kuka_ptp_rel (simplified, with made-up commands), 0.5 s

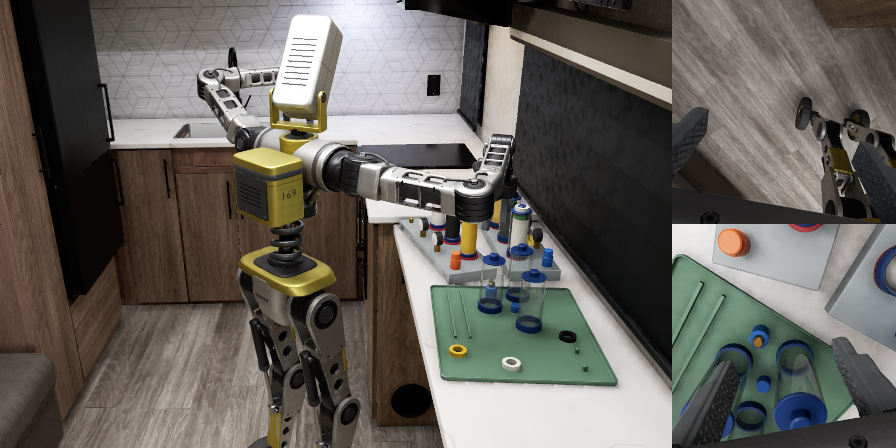R joints 79 80 -69 108 -89 100 -62, 381 -400 198, 0 0 -100, 100 -1 0, 72. L joints -7 115 17 107 117 -91 22, 359 395 295, 0 0 -100, 0 -100 0, 110. Torso joints 483. Base. Camera -1020 -1314 862, 62 69 -38, 74 -67 -1

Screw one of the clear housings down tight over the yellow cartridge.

R: PTP_REL {A1 -2.09, A2 4.72, A3 0.38, A4 -8.34, A5 -0.90, A6 -2.26, A7 -33.12}
L: PTP_REL {A1 0.06, A2 -0.03, A3 -0.02, A4 0.03, A5 -0.01, A6 -0.02, A7 0.01}
